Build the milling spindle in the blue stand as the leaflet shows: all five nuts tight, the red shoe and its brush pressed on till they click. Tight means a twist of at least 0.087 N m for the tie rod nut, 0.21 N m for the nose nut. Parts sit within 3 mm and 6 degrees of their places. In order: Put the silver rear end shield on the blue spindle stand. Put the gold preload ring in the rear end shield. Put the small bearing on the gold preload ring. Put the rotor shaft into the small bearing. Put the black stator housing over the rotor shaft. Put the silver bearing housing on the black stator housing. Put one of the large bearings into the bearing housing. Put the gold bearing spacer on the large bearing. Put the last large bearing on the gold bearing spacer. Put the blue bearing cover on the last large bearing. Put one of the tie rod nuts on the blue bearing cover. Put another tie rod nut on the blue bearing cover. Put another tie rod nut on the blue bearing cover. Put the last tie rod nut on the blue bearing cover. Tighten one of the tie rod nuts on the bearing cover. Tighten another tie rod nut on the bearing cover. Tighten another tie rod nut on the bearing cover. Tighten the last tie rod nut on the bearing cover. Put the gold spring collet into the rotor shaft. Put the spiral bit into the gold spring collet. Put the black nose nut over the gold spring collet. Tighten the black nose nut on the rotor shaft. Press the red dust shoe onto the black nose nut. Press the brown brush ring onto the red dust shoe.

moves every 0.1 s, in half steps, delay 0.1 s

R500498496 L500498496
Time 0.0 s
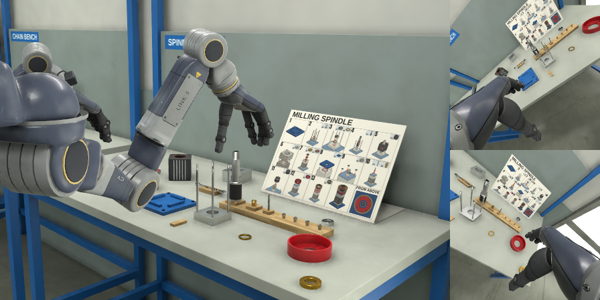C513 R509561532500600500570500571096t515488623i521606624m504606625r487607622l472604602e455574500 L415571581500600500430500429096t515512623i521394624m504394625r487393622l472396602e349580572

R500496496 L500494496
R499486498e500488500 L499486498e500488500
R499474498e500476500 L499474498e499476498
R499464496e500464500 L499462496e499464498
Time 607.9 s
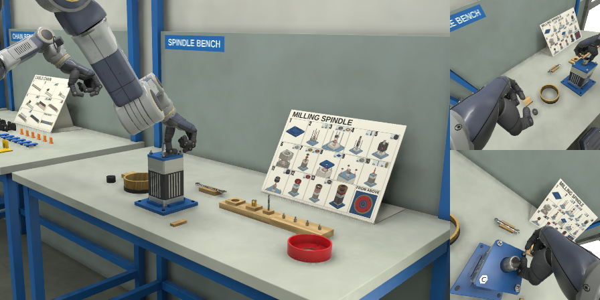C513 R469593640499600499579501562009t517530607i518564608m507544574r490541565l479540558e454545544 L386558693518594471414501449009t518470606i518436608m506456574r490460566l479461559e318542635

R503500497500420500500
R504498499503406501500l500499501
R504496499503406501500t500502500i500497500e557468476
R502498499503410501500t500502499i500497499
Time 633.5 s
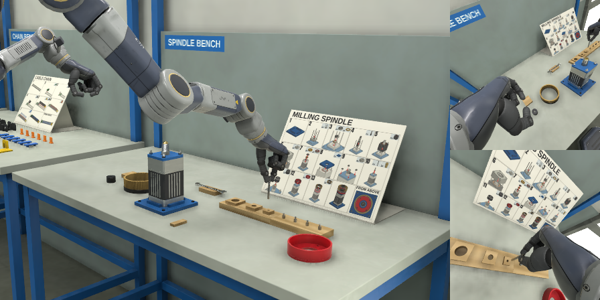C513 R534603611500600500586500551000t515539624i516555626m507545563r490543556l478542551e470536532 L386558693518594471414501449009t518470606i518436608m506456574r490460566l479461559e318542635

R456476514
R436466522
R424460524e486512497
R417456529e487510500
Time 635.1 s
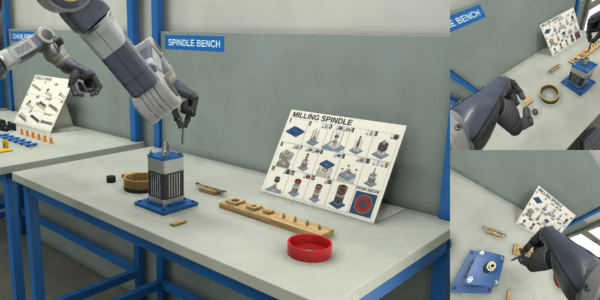C513 R469568636500600500586500551000t515539624i516555626m507545563r490543556l478542551e463539547 L386558693518594471414501449009t518470606i518436608m506456574r490460566l479461559e318541635

R441472518
R465496509
R486520503
R497520499
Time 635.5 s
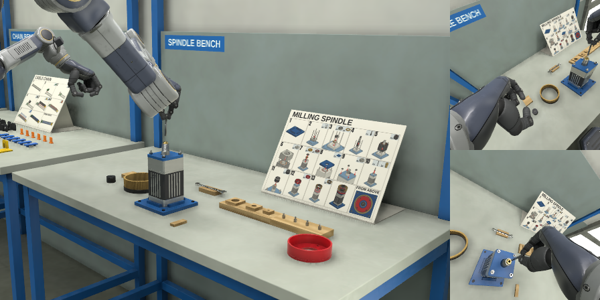C513 R458565641500600500586500551000t515539624i516555626m507545563r490543556l478542551e460537555 L386558693518594471414501449009t518470606i518436608m506456574r490460566l479461559e318542635

hold
hold
hold
hold
hold
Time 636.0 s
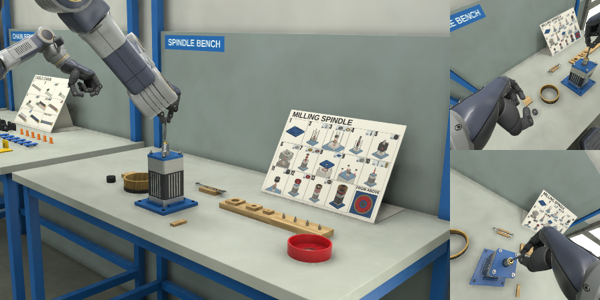C513 R458566641500600500586500551000t515539624i516555626m507545563r490543556l478542551e460537555 L386558693518594471414501449009t518470606i518436608m506456574r490460566l479461559e318542635

R500498496
R502498495
hold
hold
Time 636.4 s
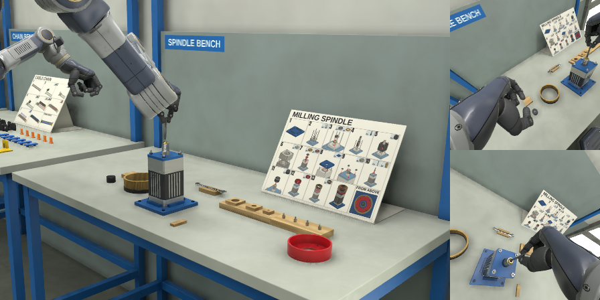C513 R458566640500600500586500551000t515539624i516555626m507545563r490543556l478542551e460537555 L386558693518594471414501449009t518470606i518436608m506456574r490460566l479461559e318542635

hold
R498500494504500499500
R495500491505500496500
R495500491505500496500e504502492
R495500493505500496500
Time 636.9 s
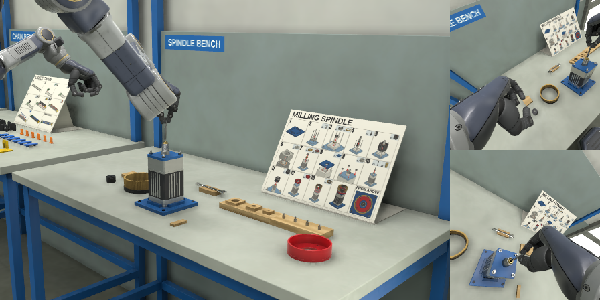C513 R457566640502600502586497551000t515539624i516555626m507545563r490543556l478542551e460538553 L386558693518594471414501449009t518470606i518436608m506456574r490460566l479461559e318542635

R498504494
R500510496
R501512497
R501510497
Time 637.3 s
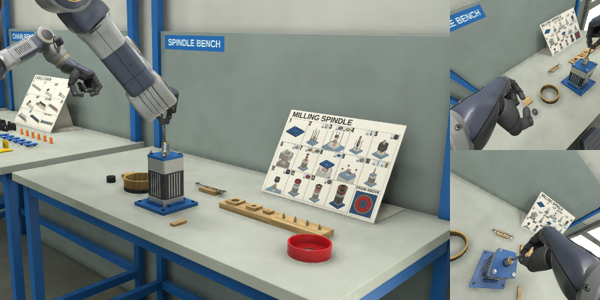C513 R457568640503600504586495551000t515539624i516555626m507545563r490543556l478542551e459539552 L386558693518594471414501449009t518470606i518436608m506456574r490460566l479461559e318542635

R499506496
hold
hold
Rt503509497
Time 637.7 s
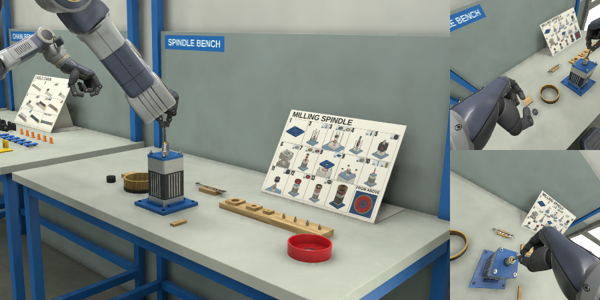C513 R457569640503600504586495551000t515539624i516555626m507545563r490543556l478542551e459539552 L386558693518594471414501449009t518470606i518436608m506456574r490460566l479461559e318542635

R501500497
R501508497
R500518496
R500520496
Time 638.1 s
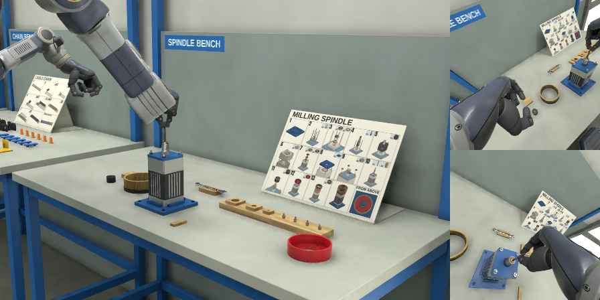C513 R457570640503600504586495551000t516539624i516555626m507545563r490543556l478542551e459540552 L386558693518594471414501449009t518470606i518436608m506456574r490460566l479461559e318542635

R499514496t500507498i501493498
R499506498t500502499i500498499
Rt500499500i500501500
Rt501498500i500502500
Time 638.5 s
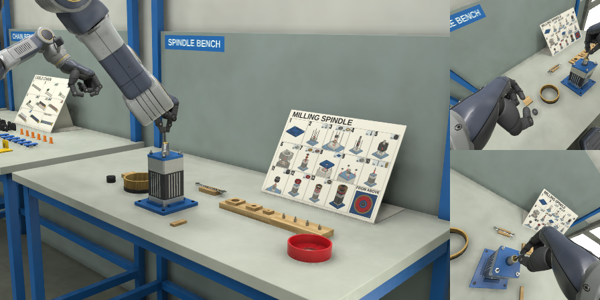C513 R457573640503600504586496551000t515539624i516556626m507545563r490543556l478542551e458541551 L386558693518594471414501449009t518470606i518436608m506456574r490460566l479461559e318542635

Rt501497500i500503500
Rt500496500i499504500
Rt500493500i499507500m500499505r500500503l500498504
Rt499494500m500499504r500499504l500499503
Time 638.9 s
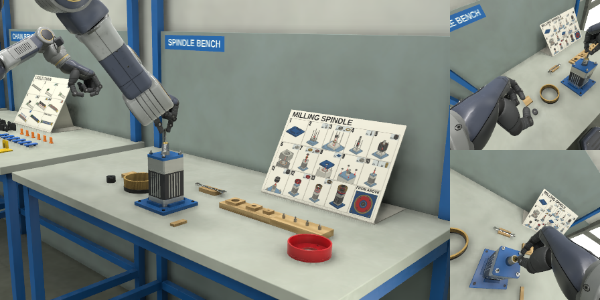C513 R457573640503600504586495551002t516535624i516560626m507545563r490543556l478542551e458541551 L386558693518594471414501449009t518470606i518436608m506456574r490460566l479461559e318542635

Rm500499508r500498507l501498506
Rr500499504l500500503
Rm499501504r499501503l500500503
Rm499500502r500500502l500500502
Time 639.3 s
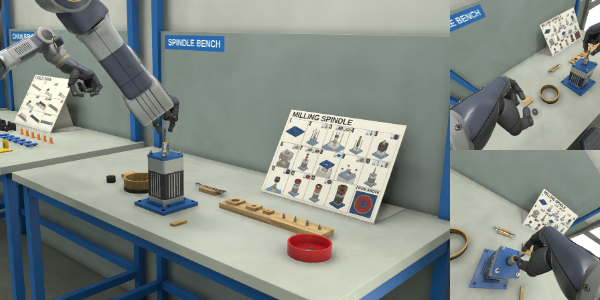C513 R457573640503600504586495551009t515530624i515565626m507543571r490541562l478540556e458541551 L386558693518594471414501449009t518470606i518436608m506456574r490460566l479461559e318542635

Rm500500502r500500502
Rm500500502
Rm500500502r500499501l501500501
Rr500499501
hold
Rr500500501l500499501
Rr500500501 Lt500503504i499496505m500500504
Lt500514514i499484515m499496521
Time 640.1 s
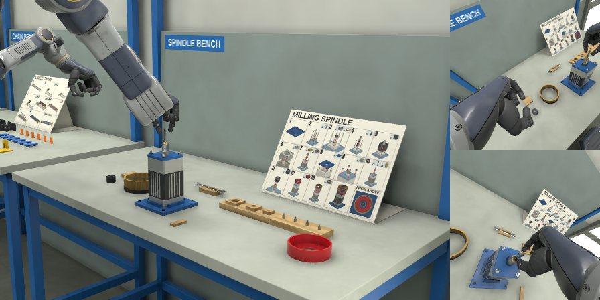C513 R457573640503600504586495551009t515530624i515565626m506543574r490540566l479539559e458541551 L386558693518594471414501449009t518470606i518436608m506456574r490460566l479461559e318542635

Lt501526518i501470517m498475543
Lt499535512i503466509m499452544
Lt499529504i505479502m501443529
Lt497517499i506489499m502460509
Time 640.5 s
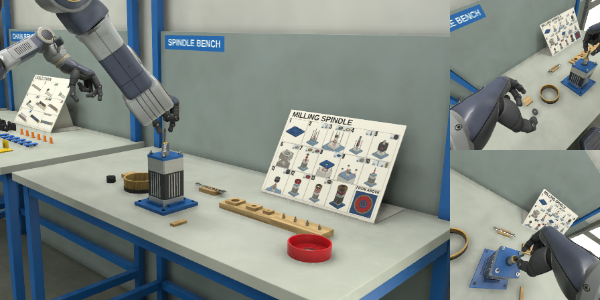C513 R457573640503600504586495551009t515530624i515565626m506543574r490540566l479539560e458541551 L386558693518594471414501449059t518495624i518406626m504435616r490460566l479461559e318542635

Lt498507498i504495499m502480500
Lm501493499
R500496496 L501502497t499496501i500504501m500504500
R500474496 L509518501504496505500t500487501i500512500m500513500
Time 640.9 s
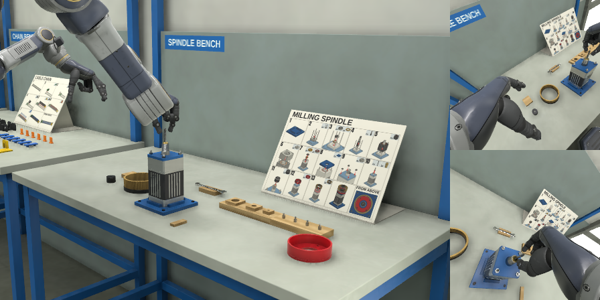C513 R457573640503600504586495551009t515530624i515565626m506543574r490540566l479539560e458541551 L386558693518594471414501449096t515512623i523395625m507394625r490460566l479461559e318542635

R504452492 L522540507510490509500t500483501i500511500
R517446477503496501500 L532562511515486511500i501507499m500512500
R534454455504490505500e522502456 L538576516520482514500t500488500i501509499m500512500
R552472434505486509500e515514422 L542582516523480515500i500512500m500512500
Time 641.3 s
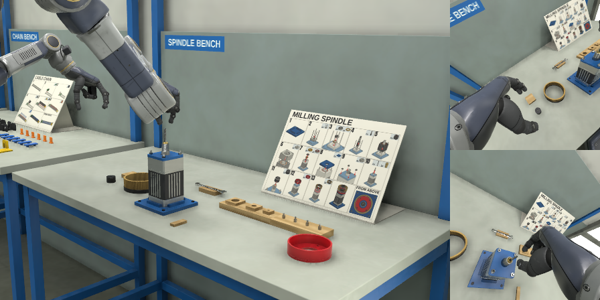C513 R460564637502600505585495553009t515530624i515565626m506543574r490540566l479539560e461540547 L391569696513597480418499442071t515495624i524408625m506410625r490460566l479461559e323545631

R562486419505484509500e500524402 L545582517523480517500t500492500i500512500m500511500
R563492417505482509500e483528397 L540582515521482516500i500506500m500505500
R563494417506482511500e471524404 L531582514518484513500t500497500i500504500m500503500
R563496419508482510500e466518415 L519580510512490508500t500501500i500501500
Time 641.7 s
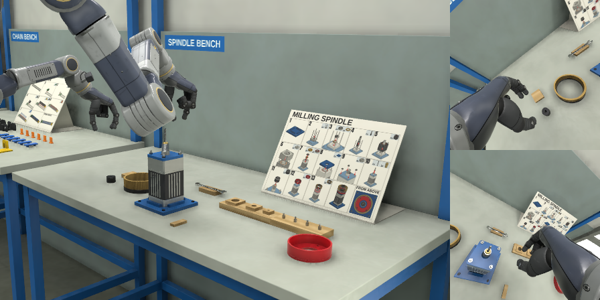C513 R472561620495599509578498563009t515530624i515565626m506543574r490540566l479539560e458546525 L400588701503600496427499431050t515486624i524421625m506421625r490460566l479461559e329549628

R563496419507482508500e468512426 L510578505508494504500t500494500i500504500m500504500r500500499l500500499
R563496419505482509500e475504439 L503576501t500498500i500501500m500501500r500499500l500500501
R563496419505484509500e482496447 L500574500t500493500i500504500m500503500r500500499l500500499
R565496418505484509500 L499574498t500501500i500499500m500499500r500500501l500500501
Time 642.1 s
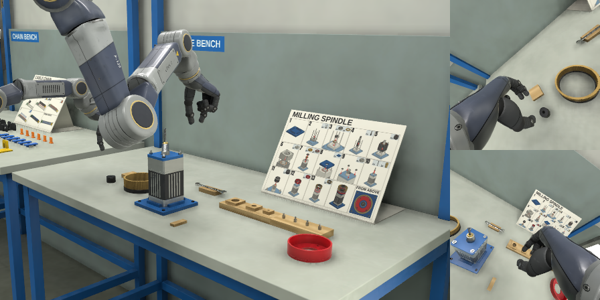C513 R486560603486598513569500573009t515530624i515565626m506543574r490540566l479539560e451547511 L402605702500600500430500429045t515483624i524423625m506424625r490460566l479461559e331550626

R565496418505482509500 L499570498i500499500
R565494418506482511500 L497558499
R563494419508482510500 L498542501t500501500m500499500
R559496423507482508500 L497522499
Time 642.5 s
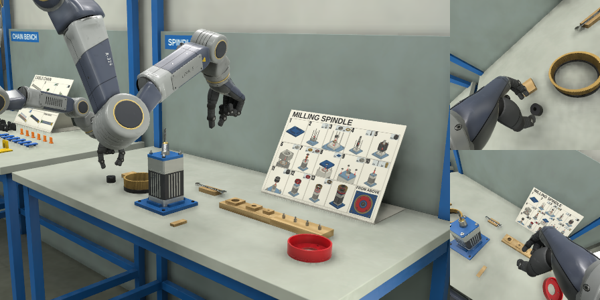C513 R500559586477596516559501581009t515530624i515565626m506543574r490540566l479539560e452544502 L402619702500600500430500429046t515484624i524423625m506423625r490460566l479461560e333550627

R553496431505484507500e529472470 L497506499
R542496446504488505500
R528496462504492505500
R512498481
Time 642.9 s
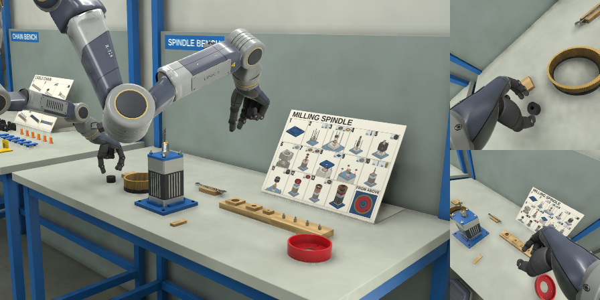C513 R511559572471594517550499587009t515530624i515565626m506543574r490540566l479539560e457539498 L402621702500600500430501428046t515484624i524423625m506423625r490460566l479461560e333550628

hold
R497498499
hold
hold
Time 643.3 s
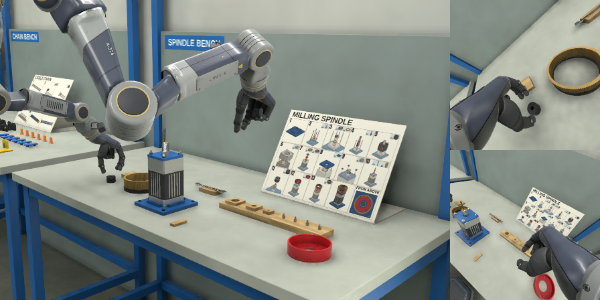C513 R512558571470594517549500587009t515530624i515565626m506543574r490540566l479539560e457539497 L402621702500600500430501428046t515484624i524423625m506423625r490460566l479461560e333550628

hold
R497500499
R496502501
hold
hold
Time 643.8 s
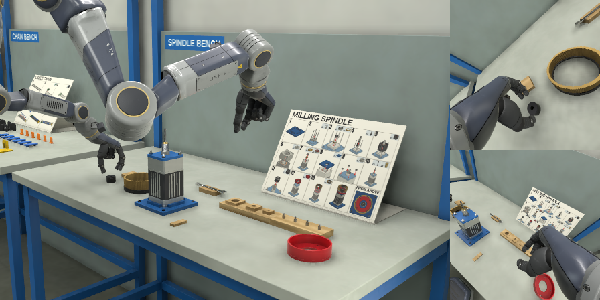C513 R512559571470594517549500587009t515530624i515565626m506543574r490540566l479539560e457539497 L402621702500600500430501428046t515484624i524423625m506423625r490460566l479461560e333550628

hold
L497518497
L497536497
R497498499 L497538497499500503500
